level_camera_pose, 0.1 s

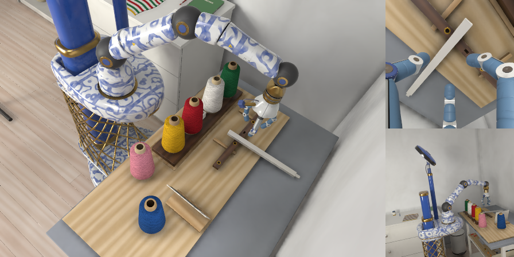R 292 851 622, -12 99 -2, 38 7 92, 58, tips 0 -40 147, 31 18 147, -31 18 147. Base. Camera 1794, 7 82 57, 100 -8 0
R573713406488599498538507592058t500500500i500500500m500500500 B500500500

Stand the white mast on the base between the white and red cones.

R576722400491600505550500586043t500509498i488493496m512493495
